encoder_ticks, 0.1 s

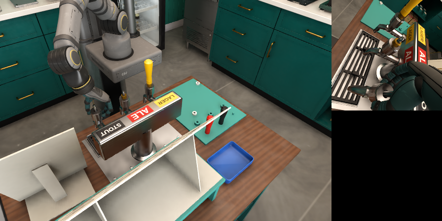R joints 59 38 22 76 5 72 -107, 419 -292 206, -12 -29 -95, 41 86 -32, 31, tips 14 17 104, 20 60 105, 5 61 105. Torso joints 554. Base. Camera 968 -458 747, -54 46 -71, 63 77 2
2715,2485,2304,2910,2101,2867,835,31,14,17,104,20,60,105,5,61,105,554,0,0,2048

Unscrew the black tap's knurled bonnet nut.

2703,2546,2353,2826,1989,3013,512,17,13,31,101,19,52,104,5,53,102,554,0,0,2048
